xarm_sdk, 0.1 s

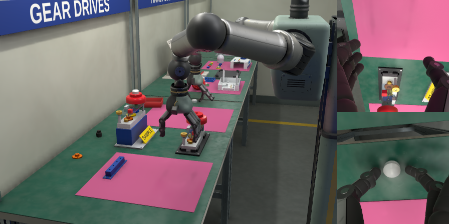R 549 -587 17, 0 0 -100, -100 0 0, 40, tips 0 -30 145, 23 100 131, 0 28 147, -23 102 129. L 426 248 137, 0 -1 -100, 100 0 0, 105, tips 0 62 145, 23 -60 146, 0 -60 147, -23 -60 147. Base. Camera 114 1469 642, 26 -91 -32, -96 -27 -1
right.set_servo_cartesian([549.1, -586.5, 16.9, -179.9, 0.2, -90.1])
right.set_gripper_position(272)
right.move_thumb(0.0, -29.8, 145.2)
right.move_index(23.0, 100.3, 131.3)
right.move_middle(0.0, 28.3, 146.9)
right.move_ring(-23.0, 102.4, 129.4)
left.set_servo_cartesian([426.3, 247.5, 137.1, 180.0, 0.3, 89.9])
left.set_gripper_position(705)
left.move_thumb(0.0, 62.3, 145.0)
left.move_index(23.0, -59.8, 146.3)
left.move_middle(0.0, -60.0, 146.7)
left.move_ring(-23.0, -59.9, 146.5)
base.move(0.0, 0.0, 0.0)

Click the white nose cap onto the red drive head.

right.set_servo_cartesian([549.6, -586.6, 16.7, -179.8, 0.2, -90.1])
right.move_thumb(0.0, -29.7, 145.1)
right.move_index(23.0, 103.1, 129.0)
right.move_middle(0.0, 28.4, 146.8)
right.move_ring(-23.0, 101.9, 129.6)
left.set_servo_cartesian([426.2, 261.0, 136.8, 180.0, 0.0, 89.9])
left.set_gripper_position(702)
left.move_thumb(0.0, 62.1, 145.1)
left.move_index(23.0, -60.0, 146.1)
left.move_middle(0.0, -60.2, 146.7)
left.move_ring(-23.0, -59.8, 146.3)
base.move(0.1, -0.1, 0.0)
